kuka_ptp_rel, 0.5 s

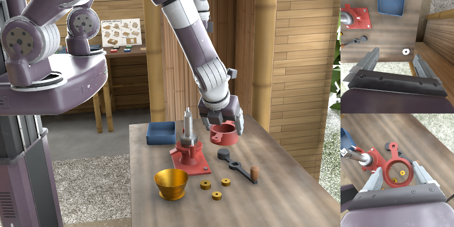R joints 0 44 26 86 74 34 44, 517 -70 181, 19 54 -82, 94 -35 -1, 80. L joints 18 16 32 83 0 49 -18, 454 320 318, 0 0 -100, 0 100 0, 94. Torso joints 837. Base. Camera 453 -956 552, -9 93 -35, 100 8 -5

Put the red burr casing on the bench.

R: PTP_REL {A1 7.11, A2 17.70, A3 -2.08, A4 -16.60, A5 7.14, A6 -4.54, A7 3.86}
R: GRIP(68.5)
L: PTP_REL {A1 0.06, A2 -0.08, A3 0.02, A4 0.08, A5 0.03, A6 -0.04, A7 -0.08}
